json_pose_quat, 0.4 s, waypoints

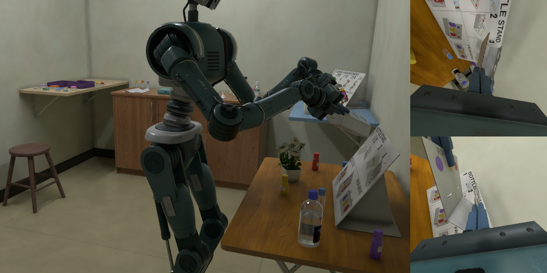R 577 9 352, 66 65 -37, 58 -11 81, 1. L 536 129 345, 53 -52 -67, 65 -25 71, 1. Base. Camera 542 -1323 576, -32 91 -25, 94 33 2
{"right": {"position": [0.577, 0.009, 0.352], "rotation": [0.077, 0.501, 0.661, 0.554], "gripper": 0.001}, "left": {"position": [0.536, 0.129, 0.345], "rotation": [0.393, 0.785, 0.467, 0.103], "gripper": 0.001}, "base": [0.000, 0.000, 0.000]}

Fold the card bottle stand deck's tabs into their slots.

{"right": {"position": [0.578, 0.009, 0.342], "rotation": [0.176, 0.362, 0.754, 0.518], "gripper": 0.000}, "left": {"position": [0.556, 0.121, 0.358], "rotation": [0.293, 0.837, 0.459, 0.053], "gripper": 0.000}, "base": [-0.001, 0.000, 0.000]}
